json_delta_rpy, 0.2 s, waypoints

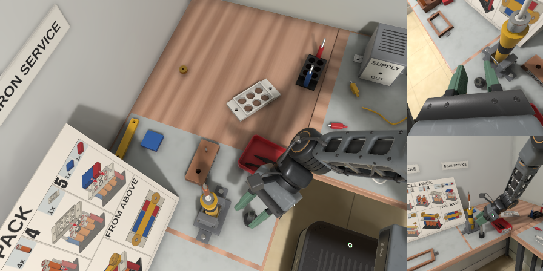R 489 -5 115, 44 69 -57, 84 -54 0, 36. Camera 480 141 828, 21 -36 -91, -94 -34 -8

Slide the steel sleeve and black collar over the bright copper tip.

{"arm": {"position": {"x": -1.3, "y": 0.3, "z": -2.1}, "rotation": {"roll": 0.0, "pitch": 0.2, "yaw": 0.3}}}
